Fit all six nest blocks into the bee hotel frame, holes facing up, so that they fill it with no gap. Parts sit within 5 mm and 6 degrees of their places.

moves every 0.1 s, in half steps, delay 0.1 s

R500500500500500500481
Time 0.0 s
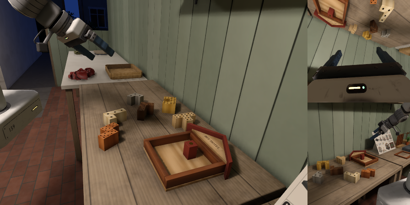C523 R457529409563565542430525567110e346437397

R502504510497490503500
R505514527493476506500
R512524547489460510500
R515532564484448510500
R516536571481440509500
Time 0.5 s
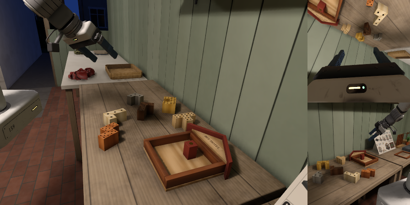C523 R459533416549571550416525548091e353436396

R515538573478436505500
R515538573475436502500
R515538573475438497500
R515538573475440493500
R515538573476440491500
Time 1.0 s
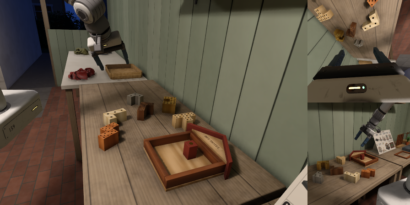C523 R464544436517584551405527486091e377439398

R515538573475440488500
R515540573474440486500
R513540572474440484500
R513542572475440482500
R515542573476442480500
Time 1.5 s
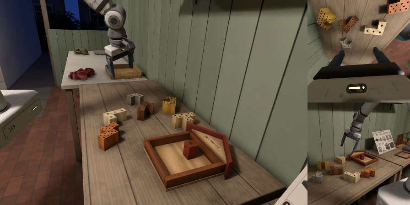C523 R468555456503594533433527431091e393445409

R515544573476442480500
R515544573479440479500
R515546573481440478500
R515548573483440479500
R515550573485440480500
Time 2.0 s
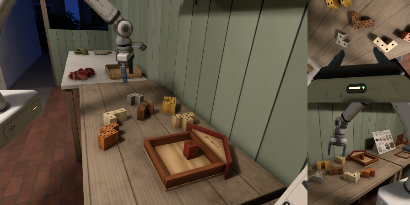C523 R472568476508598515487516402091e403454426

R515552573488438477500
R515554573493438477500
R515558573497438479500
R517562574501438478500
R515562568505440480500
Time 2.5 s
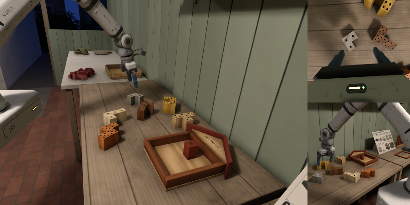C523 R476583497519597515546505411091e409465441

R512560560506446481500
R510550546507460485500
R507534532507474490500
R504518515507486494500
R500506504503494497500
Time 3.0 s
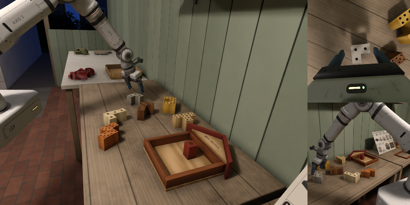C523 R479596510524593527576500435091e414476449

R500500500
hold
hold
R503514497
R508536493
R508544493499502502500
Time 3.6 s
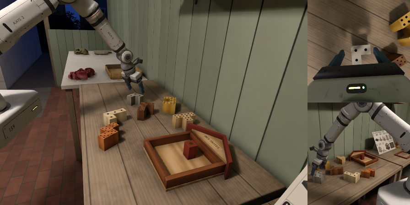C523 R480597510524592529578500437091e415478450

R503534497
R500518500
hold
hold
R500498500500500500470
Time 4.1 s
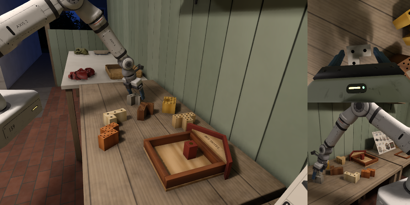C523 R481605509524593529577500436091e418483451

hold
hold
hold
hold
R498500499
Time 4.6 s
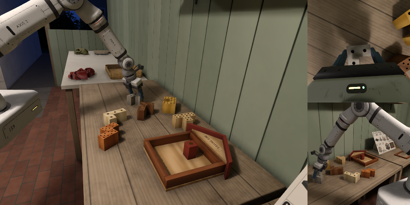C523 R481605509524593529577500436071e418482451

hold
hold
R500496500
R501476498
R503450493500502500500
R517436468500514500500
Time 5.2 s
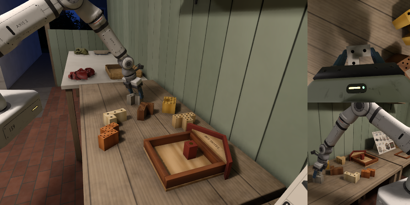C523 R481603509524593529577500436070e417481451

R532436440500526500500
R543448421500534500500
R550462410500540500500
R549474406500542500500
R550482404500542500500
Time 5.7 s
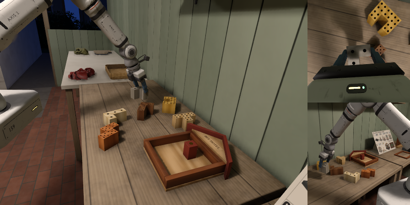C523 R489589493530593522559500419070e416471440

R548484403498542499500
R548488403498544499500
R548490403500544500500
R548490403500542500500
R548492403500542500500
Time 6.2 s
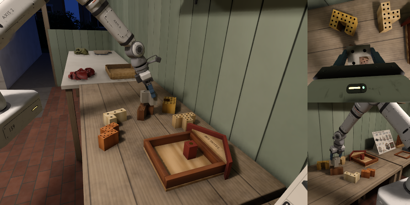C523 R503585466536593509522500402070e419468430

R547494403498542499500
R547496403498542499500
R547496403500544500500
R547496403500544500500
R545498402498542499500
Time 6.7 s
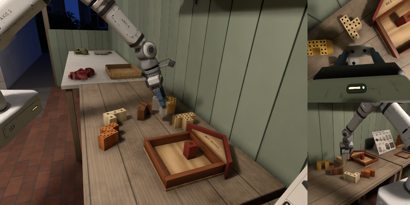C523 R516584439537593494482500402070e426471420

R545500402498542499500
R545498402500544500500
R545498402500544500500
R544498404501542498500
R544498404499542497500
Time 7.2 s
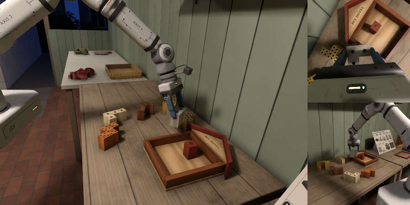C523 R528583412530593479444500417070e434478411

R542498403498542499500
R541500404500544500500
R543500405500544500500
R541502411498540499500
R534504421498534499500
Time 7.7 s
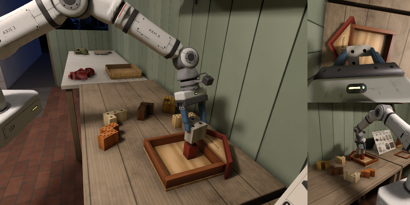C523 R540584386520593469415500447070e443491401

R525508439500526500500
R516510459501518498500
R509506480499510497500
R502500495
hold
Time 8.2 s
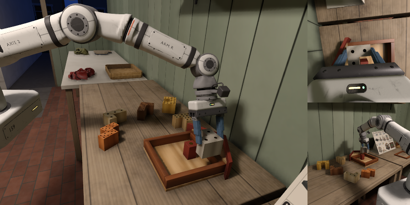C523 R546586371513593465406500466070e449505394

hold
R499500502
R498504504
R499510502
R500512500
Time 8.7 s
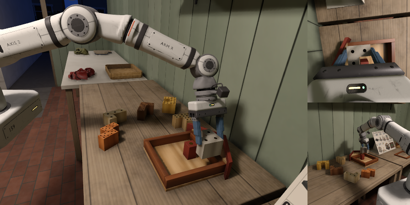C523 R546587371513593465406500467070e449505395

R500514500
R497514501
R496516500
R496518500
R497520501
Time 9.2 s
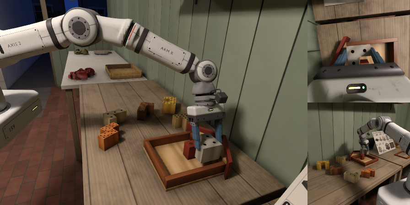C523 R546591371513593465406500467070e450507395

R500520500
R501524498
R501526498
R503528499
R502526501
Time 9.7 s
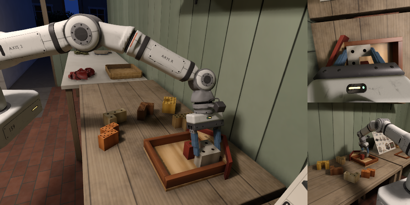C523 R546598371513593465406500467070e451511395

R500520500
R498512499
hold
hold
hold
R499500502500500500510
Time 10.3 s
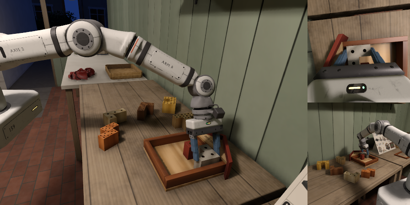C523 R546602371513593465406500467070e452514394

R499500502500500500508
hold
hold
R500486500
R500464500
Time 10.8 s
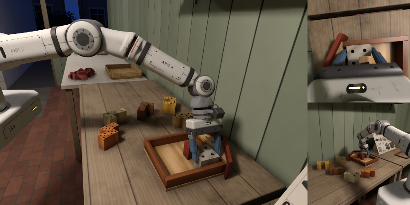C523 R546602371513593465406500467078e452514395

R499450517500488500500
R496448547500470500500
R495460574498454499513
R496480591496444498500
R495494599496438498500
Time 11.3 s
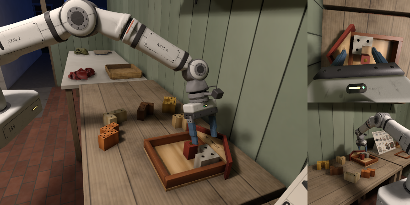C523 R546591383522592468417500444084e448501399

R494500600499438497500
R495500599499438497500
R496498597499438497500
R497500599499438497500
R497498599499438497500
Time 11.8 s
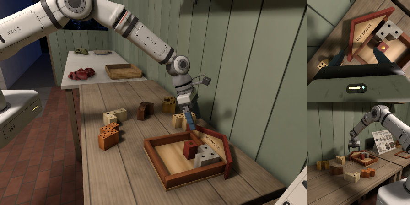C523 R545591410539591484463500407091e442491408

R495502599502440496500
R496504597502440496500
R495510588502444496500
R495518579501450498500
R497526560501460498500
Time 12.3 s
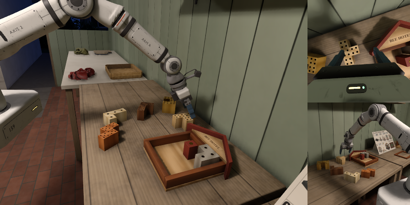C523 R543592434544590506512500401091e441489415

R499530537501474498500
R499524517500488500500
R499512506500496500500
hold
hold
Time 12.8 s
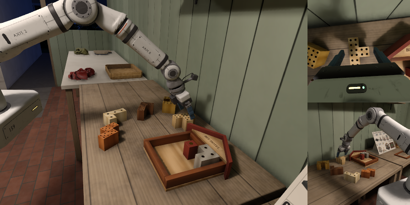C523 R543598443543589515533500406091e442494417

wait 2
R498518499
R498534499
R500536500
R500526500
hold
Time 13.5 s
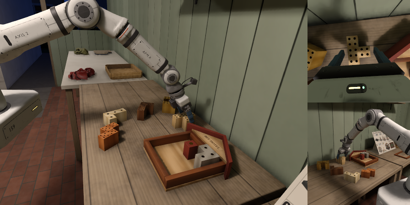C523 R543604443543589515533500406091e444497418

hold
R500500500
R500500500500500500470
hold
hold
hold
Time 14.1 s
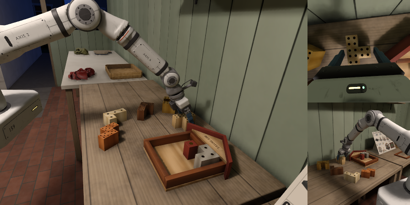C523 R543605443543589515533500406091e444498418

hold
hold
hold
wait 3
R498478499
R496452494
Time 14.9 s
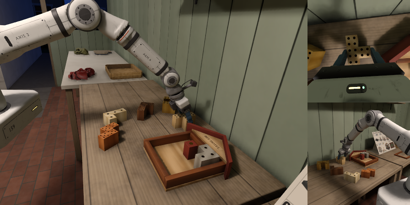C523 R543605443543589515533500406070e444498418

R490428482
R480418467
R472426450
R464442433
R458460424
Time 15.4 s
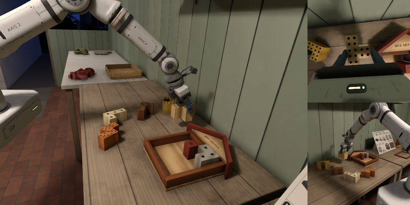C523 R540590438543589515533500406070e438484413

R456472418
R454484418
R455490416
R453496415
R453502415
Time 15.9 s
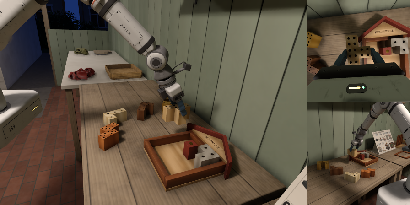C523 R527581414543589515533500406070e430471401

R457508421
R463512432502498501500
R472516450
R484520468
R491514485
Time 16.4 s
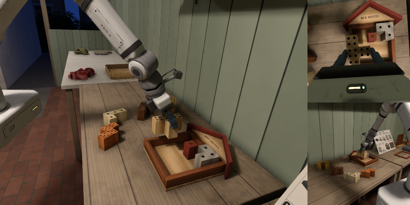C523 R517583396543589516533501406070e425466391

hold
hold
R499498502
hold
hold
R500510500
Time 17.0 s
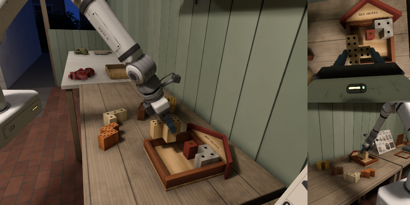C523 R516586393542589516534501406070e426467390

R500520500
R500528500
R500528500
R498524499
R498522499
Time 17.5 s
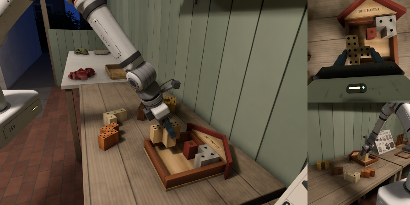C523 R516591393542589516534501406070e429470390

R497524501
R497528503
R497530503
R497526501
R500520500
